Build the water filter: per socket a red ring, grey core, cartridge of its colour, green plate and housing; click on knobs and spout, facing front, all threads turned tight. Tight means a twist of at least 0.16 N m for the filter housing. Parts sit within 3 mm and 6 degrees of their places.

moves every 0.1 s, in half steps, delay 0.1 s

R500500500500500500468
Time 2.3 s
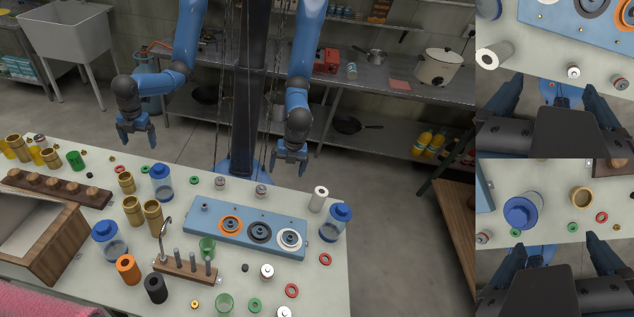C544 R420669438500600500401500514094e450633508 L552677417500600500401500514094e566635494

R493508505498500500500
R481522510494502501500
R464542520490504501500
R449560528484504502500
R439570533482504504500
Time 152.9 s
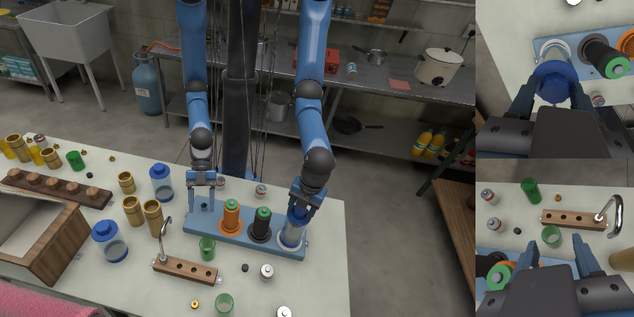C544 R481684377504570429400500494054e466645498 L559678375500600500411500545054e566619455

L498498500500400500500
L500500500500400500500
L500500500500400500500
L500500500500400500500
L500500502500400500500
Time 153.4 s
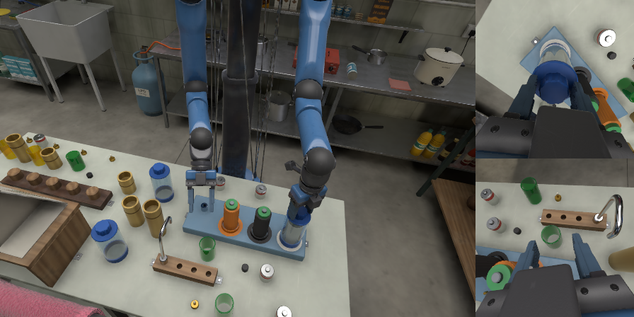C544 R481684377504570429400500494054e466645498 L559678375500600500412501453054e566618454

L500500502498400500500
L500498500498400500500
L500498500500400502500
L500498500500400502500
L500500500500400500500
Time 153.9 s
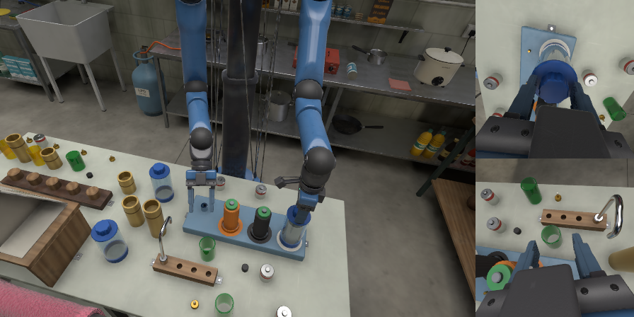C544 R481684377504570429400500494054e466645498 L559678375500600500486500401054e566619454

L500500500500400500500
L500500500500400500500
L500500502500400500500
L500498502500400500500
L500498500500406500500
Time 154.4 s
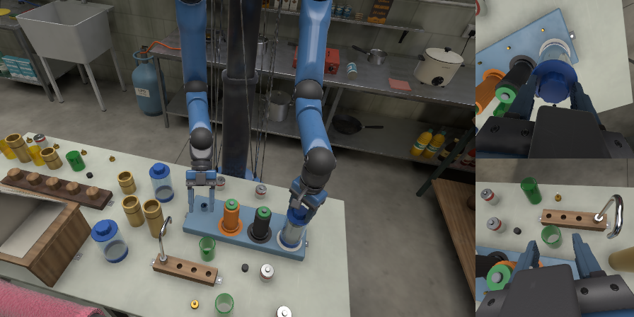C544 R481684377504570429400500494054e466645498 L559678375500600500573500431054e566619455

L500500500500442500500
L500500500500480500500
hold
L500498500500500500460
L500500500500500500460
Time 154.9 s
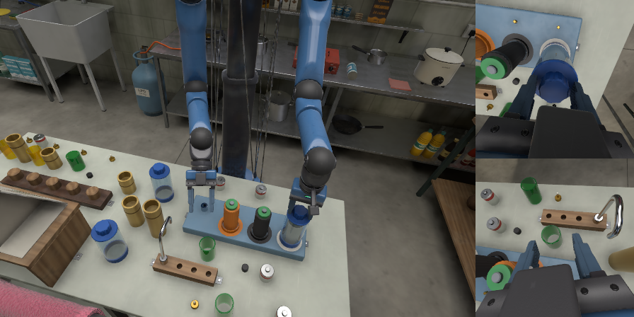C544 R481684377504570429400500494054e466645498 L559678375500600500595500470054e566619455

L500500500500500500460
L500500502500500500460
L500498500500500500490
L500498500500500500490
L500498500500508500490
L500498500500544500500
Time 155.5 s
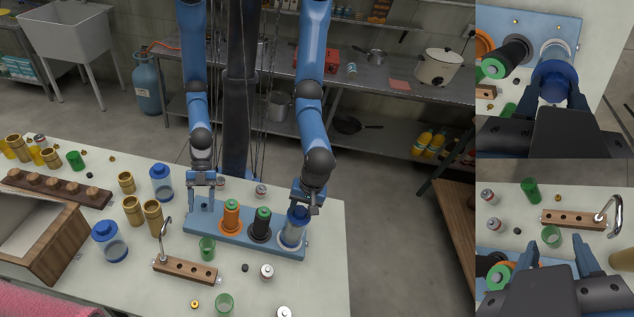C544 R481684377504570429400500494054e466645498 L559678375500600500595500470043e566619455

L500498500500582500500
L502500500500600500500
L502500500500602500500
L502500500500602500500
L502500500500602500500
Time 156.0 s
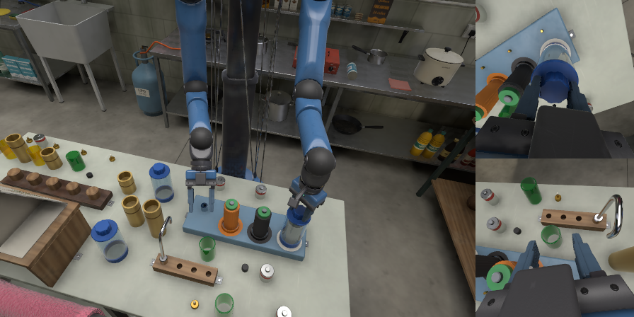C544 R481684377504570429400500494054e466645498 L558678375500600500544500410043e566618454

L502500500500602500500
L502500500500604500500
L502500500498604500500
L502500500498602500500
L502500498498602500500
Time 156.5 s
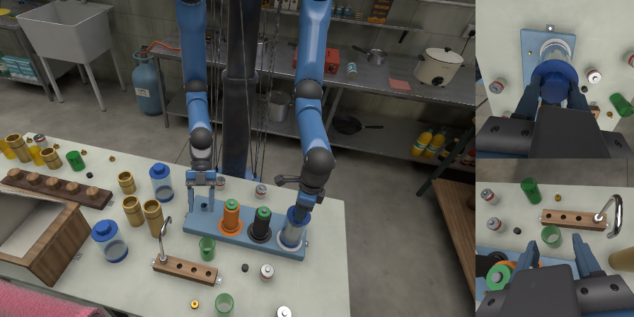C544 R481684377504570429400500494054e466645498 L558678375500600500459500409043e566619454

L502500498498602500500
L502500498498602500500
L502500498498604500500
L502500498500604500500
L502500498500602500500
